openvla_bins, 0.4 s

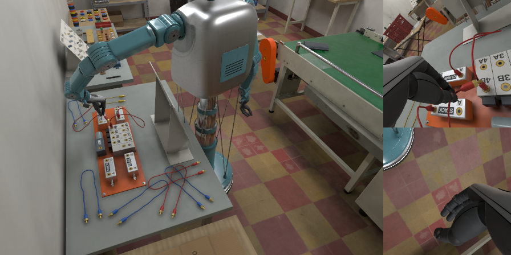R 428 -96 1904, 59 79 18, -38 7 92, 25, tips 15 27 124, 21 67 125, 4 67 126. L -483 -77 1374, -2 75 67, -59 53 -61, 0, tips 16 -41 126, 17 -55 127, 6 -45 63. Base. Camera 1795, 2 -75 -67

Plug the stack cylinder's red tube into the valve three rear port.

128 128 128 128 128 128 67 128 128 128 128 128 128 128 128 128 127 100 115 128 128 128 0 128 128 128 128 128 128 128 128 128 128 128 128
